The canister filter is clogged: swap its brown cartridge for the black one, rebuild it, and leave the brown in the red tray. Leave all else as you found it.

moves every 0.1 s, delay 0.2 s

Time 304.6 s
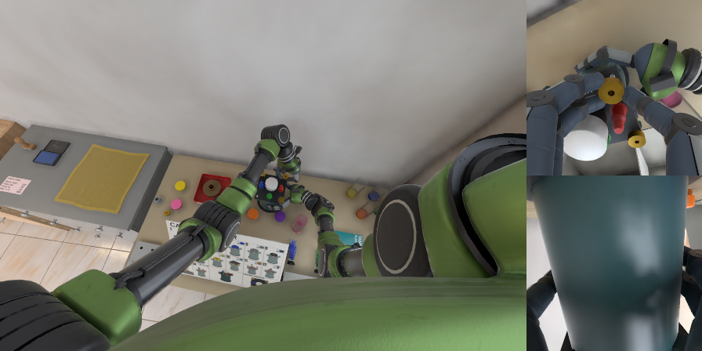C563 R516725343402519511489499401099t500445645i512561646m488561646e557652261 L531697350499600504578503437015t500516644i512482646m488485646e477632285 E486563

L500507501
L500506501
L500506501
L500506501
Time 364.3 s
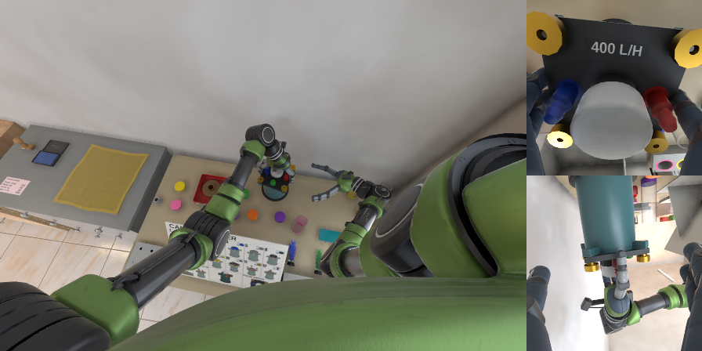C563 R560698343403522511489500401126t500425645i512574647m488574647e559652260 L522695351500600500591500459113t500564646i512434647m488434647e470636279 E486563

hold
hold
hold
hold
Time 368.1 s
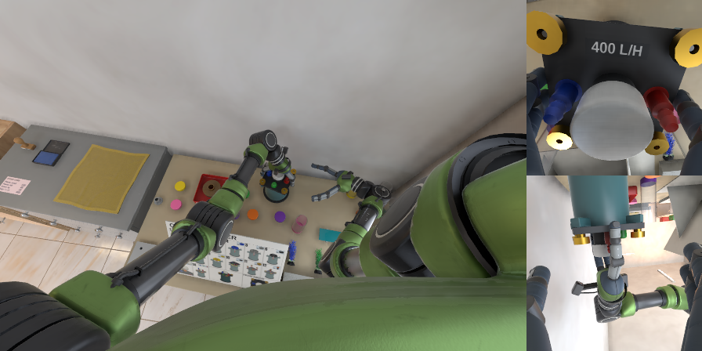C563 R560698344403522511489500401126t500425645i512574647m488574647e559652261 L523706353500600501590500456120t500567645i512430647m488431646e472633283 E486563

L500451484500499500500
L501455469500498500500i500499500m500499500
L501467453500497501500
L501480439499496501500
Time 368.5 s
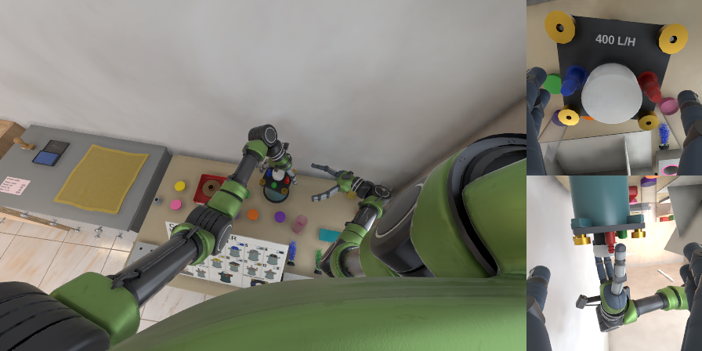C563 R560698344403522511489500401126t500425645i512574647m488574647e559652261 L523696351501600501590500456126t500575645i512427647m488427647e471635280 E486563

L502490430499496501500
L502496429499496500500
L502500434499496500500
L501503448
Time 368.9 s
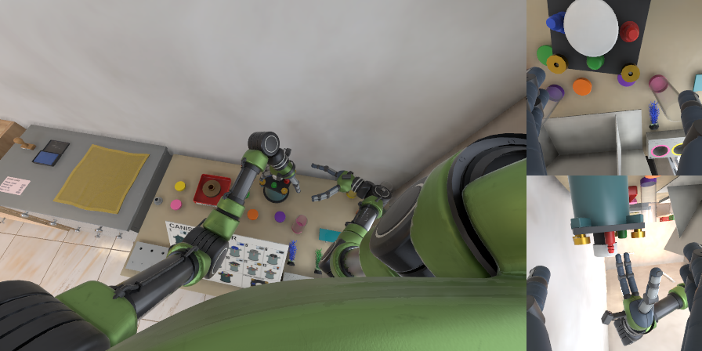C563 R560698344403522511489500401126t500425645i512574647m488574647e559652261 L524688336500600501591500459126t500575645i512426647m488426647e467643267 E486563

L501505463
L500504479500499500500
L500503490500499500500
hold
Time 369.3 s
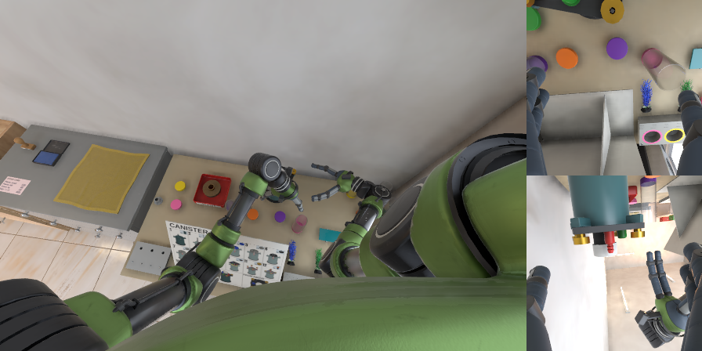C563 R560698344403522511489500401126t500425645i512574647m488574647e559652262 L524688318500600500593500462126t500575645i512426647m488426647e462649253 E486563

hold
hold
L499499498
hold
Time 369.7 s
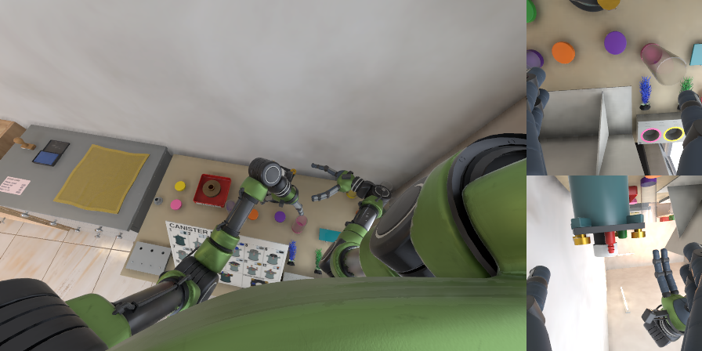C563 R560698344403522511489500401126t500425645i512574647m488574647e559652261 L524689316500600500593500463126t500575645i512426647m488426647e461649251 E486563

hold
hold
hold
hold
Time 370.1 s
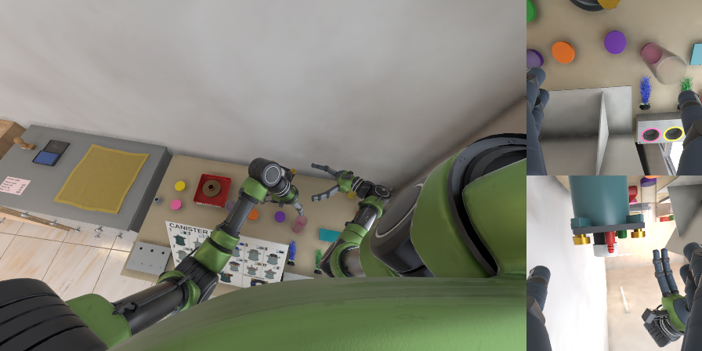C563 R560698344403522511489500401126t500425645i512574647m488574647e559652261 L524689315500600500593500463126t500575645i512426647m488426647e461649251 E486563

hold
hold
hold
hold
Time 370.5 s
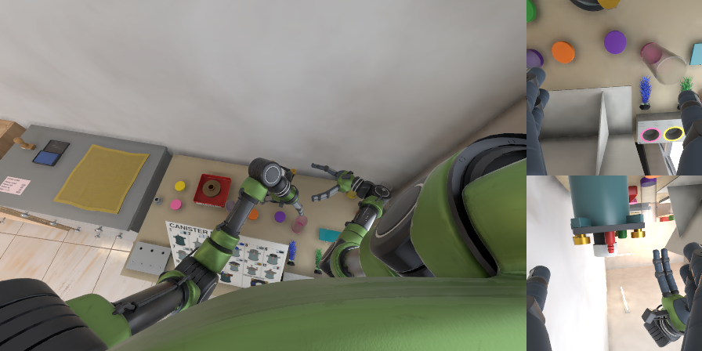C563 R560698344403522511489500401126t500425645i512574647m488574647e559652261 L524689315500600500593500463126t500575645i512426647m488426647e461649251 E486563

done
